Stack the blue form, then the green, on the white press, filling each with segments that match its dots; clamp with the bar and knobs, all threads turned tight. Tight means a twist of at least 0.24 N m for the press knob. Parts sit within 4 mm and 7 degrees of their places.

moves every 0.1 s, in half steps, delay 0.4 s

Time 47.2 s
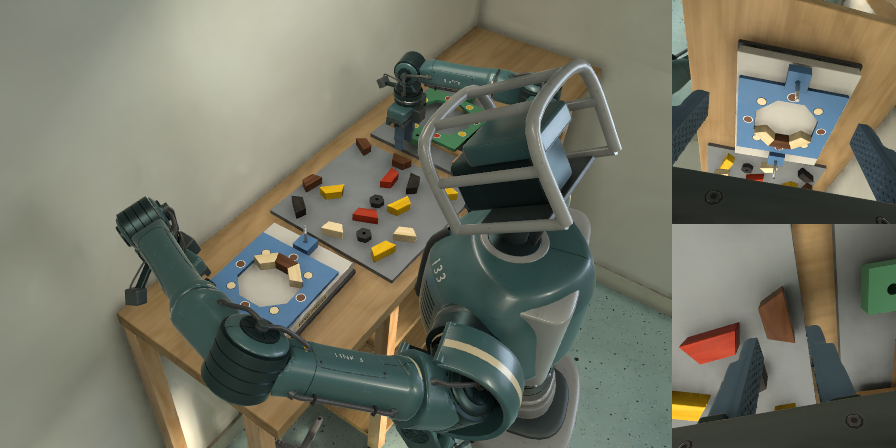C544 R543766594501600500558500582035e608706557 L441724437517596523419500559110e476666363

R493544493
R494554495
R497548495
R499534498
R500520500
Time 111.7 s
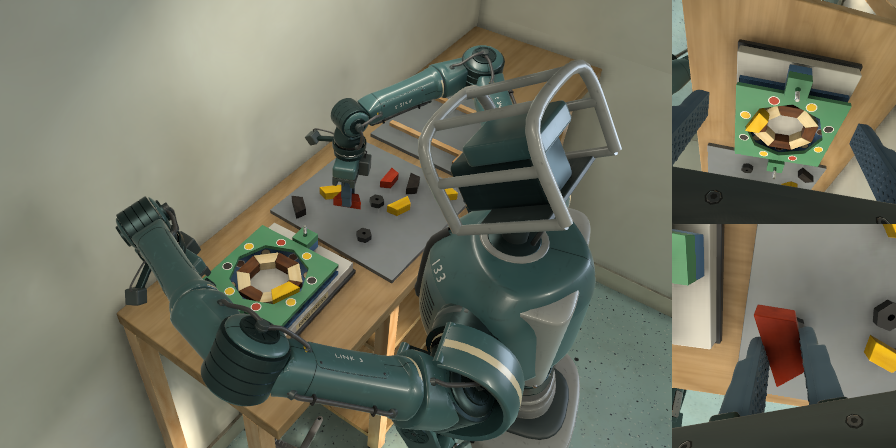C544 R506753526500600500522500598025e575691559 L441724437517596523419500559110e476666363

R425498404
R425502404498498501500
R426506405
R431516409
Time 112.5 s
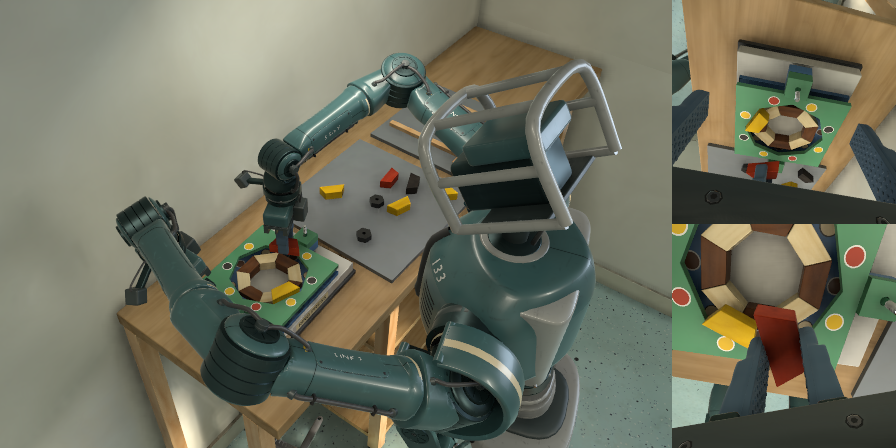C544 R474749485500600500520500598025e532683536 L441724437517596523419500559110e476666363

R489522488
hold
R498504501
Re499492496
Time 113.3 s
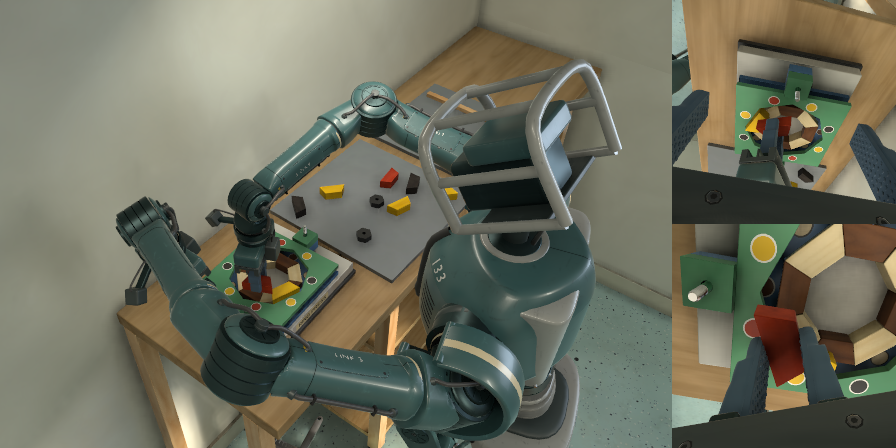C544 R463758471500600500520500598025e518689521 L441724437517596523419500559110e476666363

R497536507
R498540501
R502532496
R503516493
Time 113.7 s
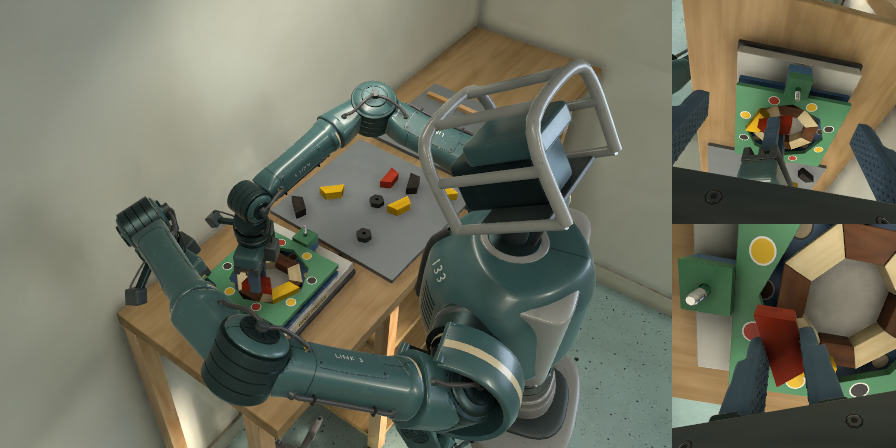C544 R463760471500600500520500598025e518688520 L441724437517596523419500559110e476666363

hold
R501502497
hold
hold
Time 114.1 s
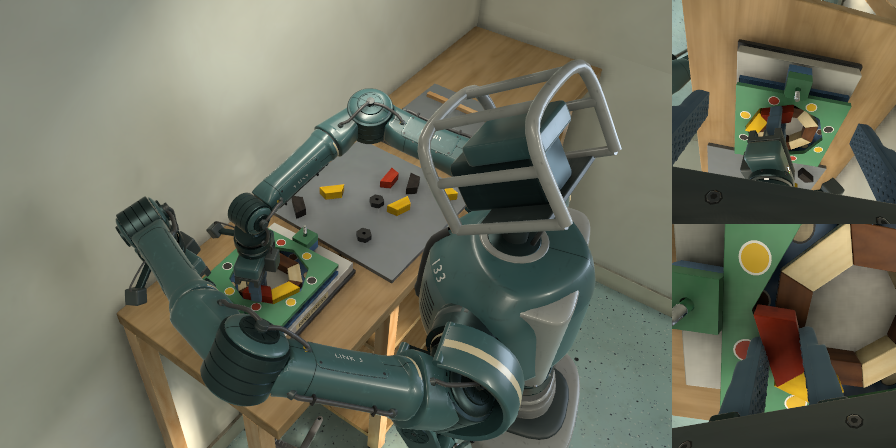C544 R463766471500600501521499598025e517692520 L441724437517596523419500559110e476666363

R500498500500500500510
hold
hold
hold
R500498500
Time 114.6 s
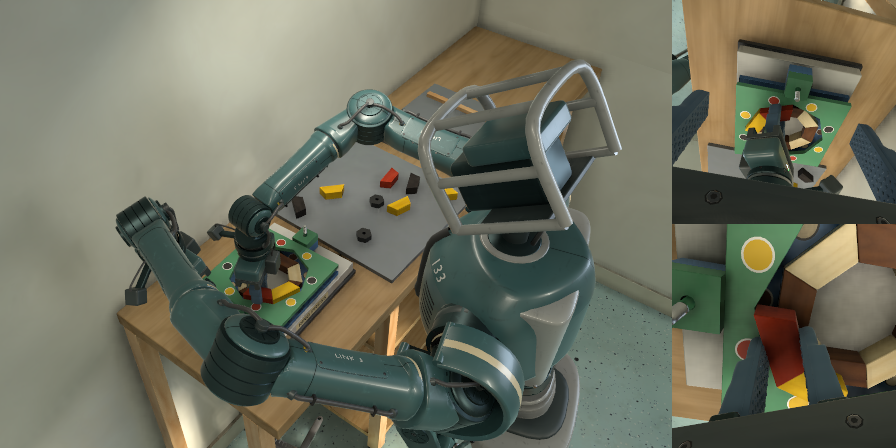C544 R463767471500600501521499598025e516693519 L441724437517596523419500559110e476666363

R500488500
R500472500
R502446503
R507426507500498500500
R522426521500494500500
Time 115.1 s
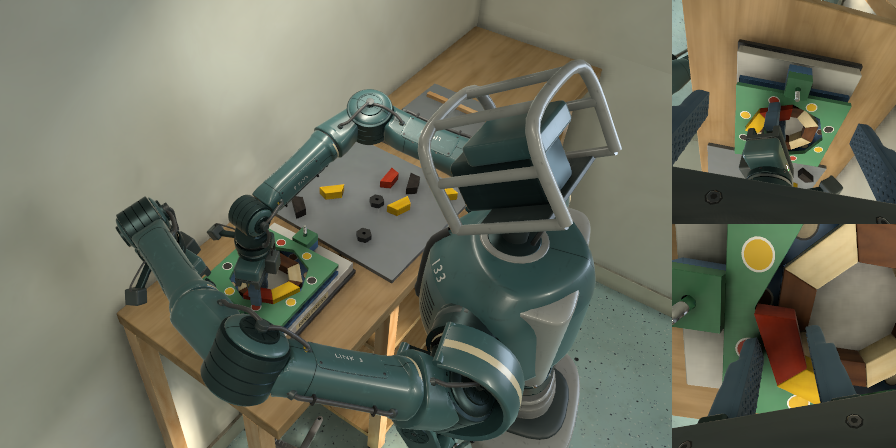C544 R463767471500600501521499598035e516692519 L441724437517596523419500559110e476666363

R540444541500488500500
R560468566500482500500
R577490581500476500500
R585502589499474498500
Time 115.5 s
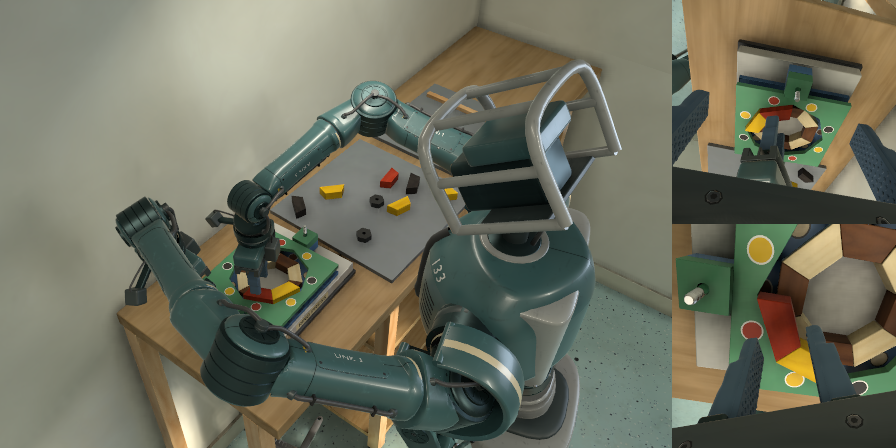C544 R463756472500600501521499598035e518687521 L441724437517596523419500559110e476666363

R588502593499472498500
R589502594500472500500e601506574
R589502594502472499500e612508569
R588504593502472499500e614518558
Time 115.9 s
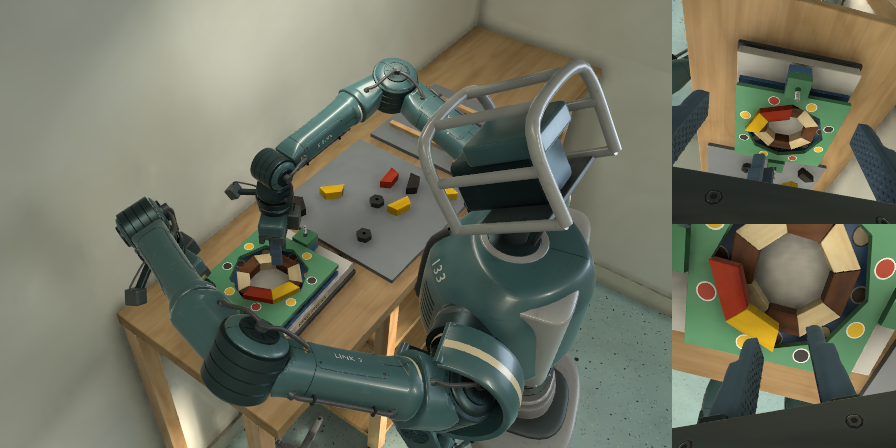C544 R475749484499600500508500600035e530683534 L441724437517596523419500559110e476666363

R589506594502470499500e621528550
R589512594502470499500e627536541
R586520591500472500500e625540526
R586530591499474498500
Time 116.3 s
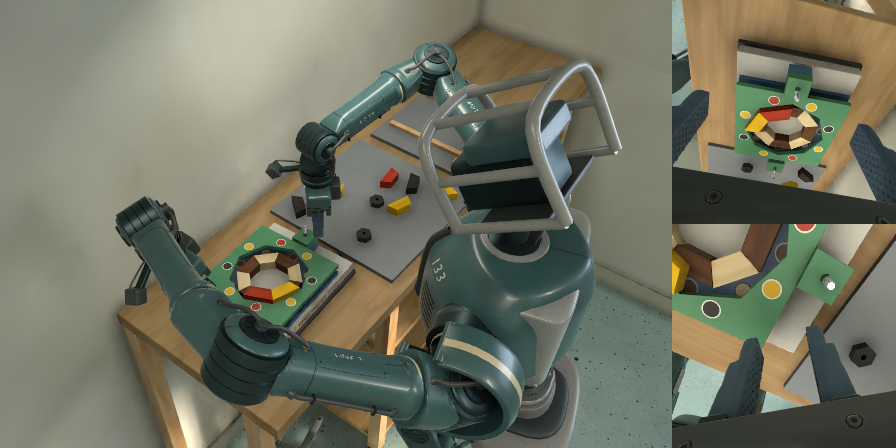C544 R494749503499600500488500599035e551685551 L441724437517596523419500559110e476666363

R585536589501476497500
R583544589502478499500
R580548586502478499500
R571548575502480499500
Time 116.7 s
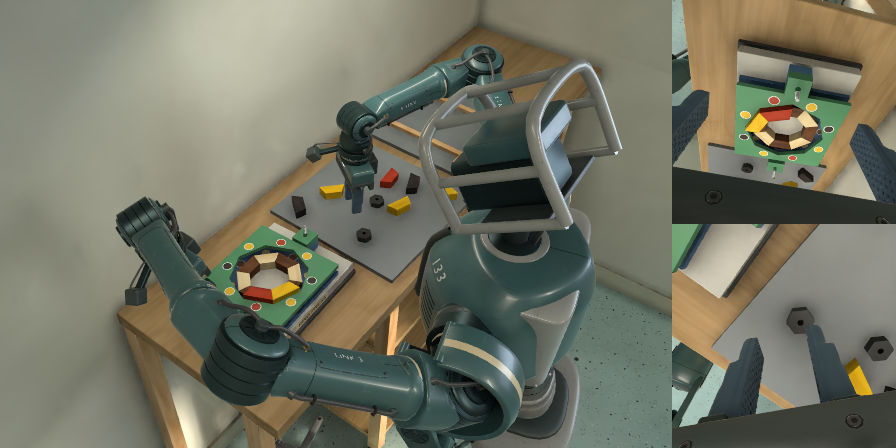C544 R512751523499600500467500595035e578692560 L441724437517596523419500559110e476666363

R556542561502484499500
R539532543500490500500
R524520525500494500500
R511508512
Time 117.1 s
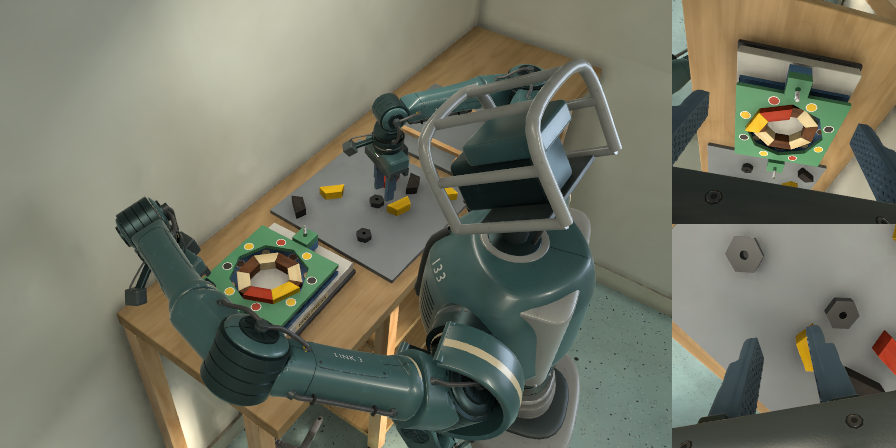C544 R530760541500600500452500588035e603703558 L441724437517596523419500559110e476666363

hold
hold
hold
R499512498
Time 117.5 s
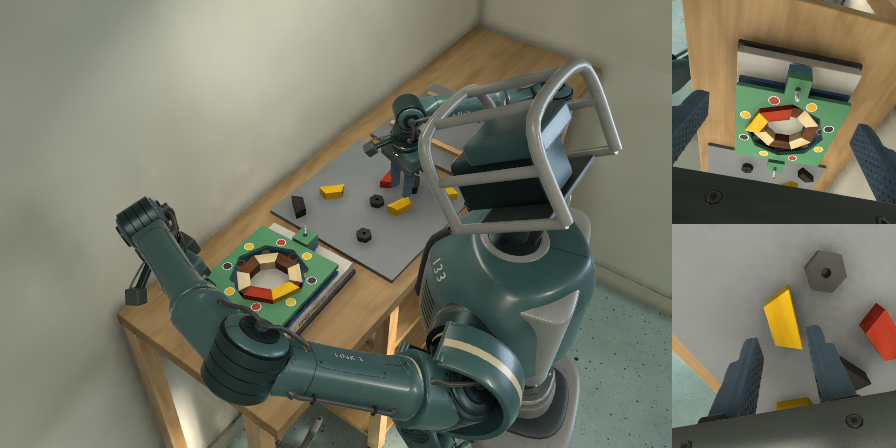C544 R539767551500600500445500583035e614708555 L441724437517596523419500559110e476666363

R499526498
R501542497
R501548497
R501544497
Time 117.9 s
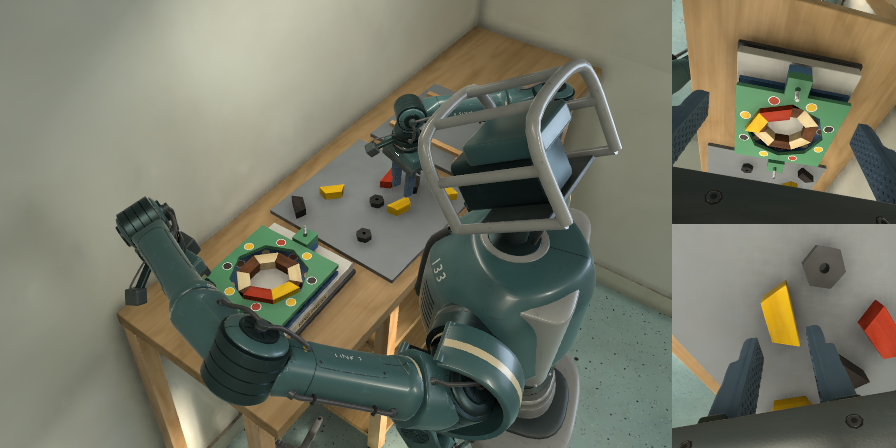C544 R539767551500600500444500583035e614708555 L441724437517596523419500559110e476666363

R501534497
R499520498
R500510500500502500465
hold
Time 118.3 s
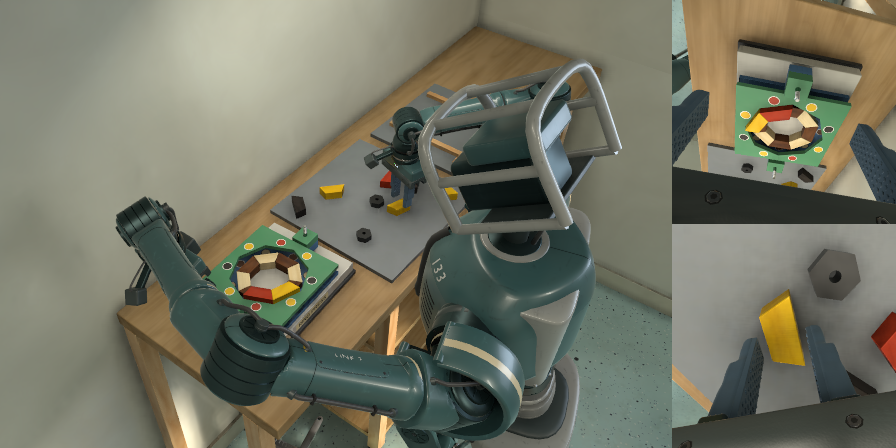C544 R540776551500600500444500583035e613707555 L441724437517596523419500559110e476666363

hold
hold
hold
hold
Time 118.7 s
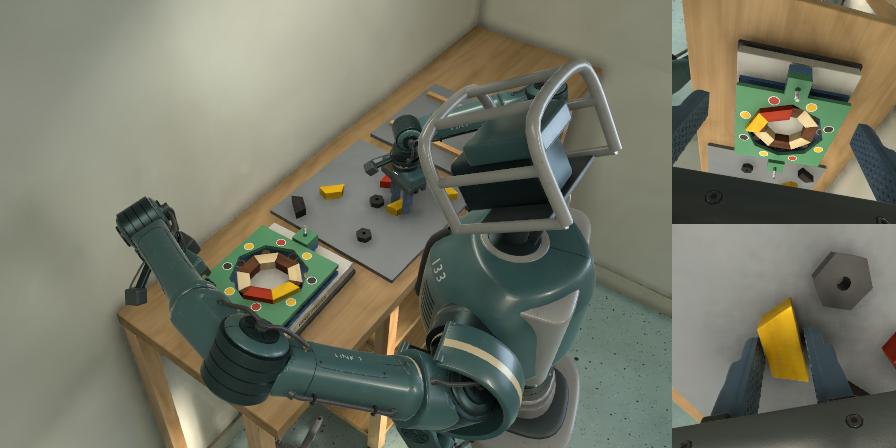C544 R540780551500600500445500583028e612707556 L441724437517596523419500559110e476666363

R500486500
R499468498
R495442496500496500500
R488424489500492500500
R465418470500482500500
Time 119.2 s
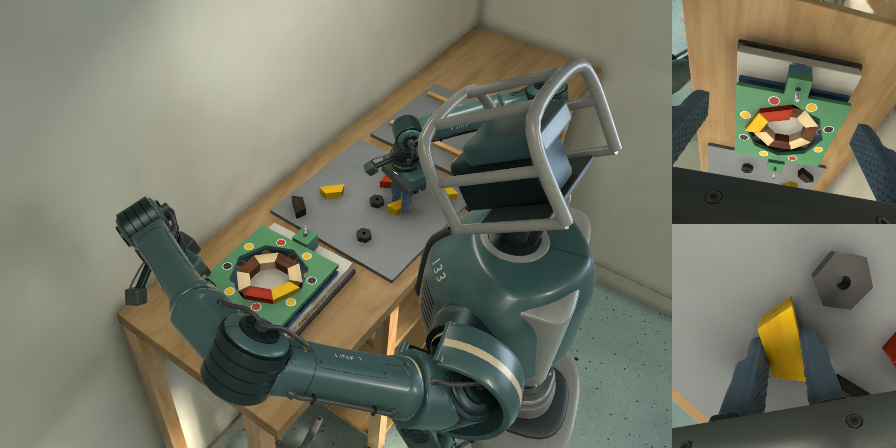C544 R540780551500600500445500584025e612707556 L441724437517596523419500559110e476666363

R442426450500470500500
R422434435500458500500e404456527 Le502500499
R412442424500454500500
R408450422500452500500
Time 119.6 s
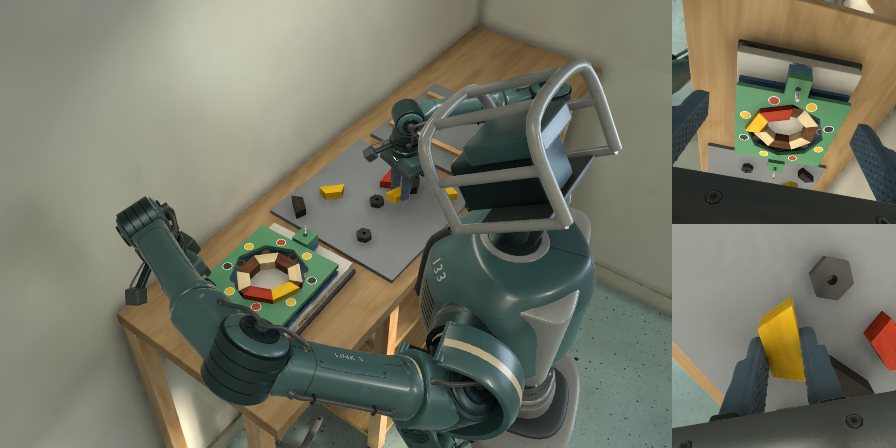C544 R538767549500600500442500581025e613707555 L441724437517596523419500559110e476666363

R404462416500448500500
R402474417498446501500
R401482415498444501500
R398490415498442501500e369468461
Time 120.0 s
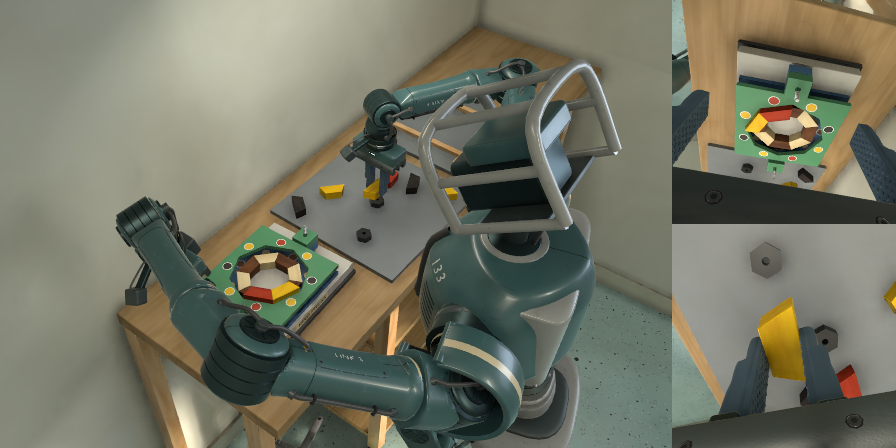C544 R521753535500600501420500560025e595699560 L441724437517596523419500559110e476666363

R397496413500442500500e374472450
R397500413500442500500
R398502415499444503500
R402504417499444503500
